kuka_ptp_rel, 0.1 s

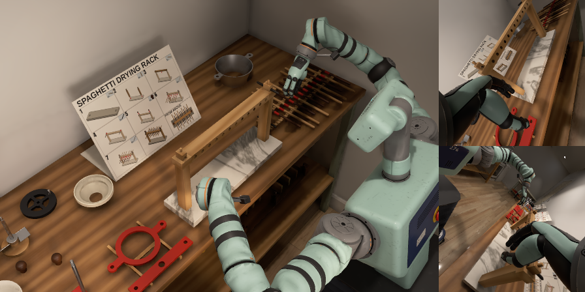R joints 87 64 -31 96 152 -106 3, 502 -149 269, 0 11 -99, 0 99 11, 12, tips 13 29 104, 17 53 105, 4 55 105. L joints 107 118 -78 127 129 -66 22, 438 328 206, 0 0 -100, -86 50 0, 56, tips 12 -5 104, 18 -74 105, 4 -74 106. Torso joints 144. Base. Camera -93 906 1250, 45 -53 -72, -76 -65 1

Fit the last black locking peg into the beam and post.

R: PTP_REL {A1 -3.81, A2 1.73, A3 1.60, A4 2.43, A5 -0.39, A6 1.24, A7 -1.74}
R: GRIP(12.3)
R: SET_middle({middle_x 0.0, middle_y -1.2, middle_z -0.1})
